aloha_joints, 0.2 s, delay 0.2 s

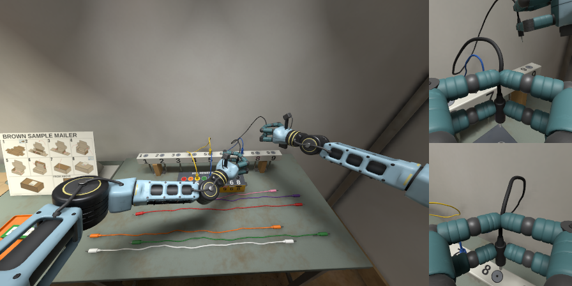R joints 93 60 -103 88 -72 2 -106, 699 -247 1059, 86 46 -23, 47 -88 0, 0, tips 19 -5 108, 19 7 108, -19 11 107, -19 -11 107. L joints 77 16 -105 90 -36 -43 -152, 593 -128 996, 77 -63 1, -63 -77 -2, 0, tips 19 5 108, 19 -7 108, -19 -11 107, -19 10 107. Torso joints 678. Base. Camera 142 -5 1394, 81 -3 -59, -3 -100 0
[1.341, 0.283, -1.838, 1.572, -0.633, -0.743, -2.654, 0.00, 0.019, 0.005, 0.108, 0.019, -0.007, 0.108, -0.019, -0.011, 0.107, -0.019, 0.010, 0.107, 1.620, 1.055, -1.802, 1.543, -1.256, 0.040, -1.857, 0.00, 0.019, -0.005, 0.108, 0.019, 0.007, 0.108, -0.019, 0.011, 0.107, -0.019, -0.011, 0.107, 0.678, 0.000, 0.000, 0.000]

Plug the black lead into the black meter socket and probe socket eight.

[1.141, 0.024, -1.835, 1.255, -0.608, -1.010, -2.716, 0.00, 0.019, -0.003, 0.102, 0.019, 0.005, 0.098, -0.019, -0.001, 0.099, -0.019, 0.000, 0.099, 1.393, 0.943, -1.859, 1.471, -1.259, -0.487, -1.913, 0.00, 0.019, 0.003, 0.102, 0.019, -0.006, 0.098, -0.019, 0.001, 0.100, -0.019, -0.001, 0.099, 0.678, 0.000, 0.000, 0.000]
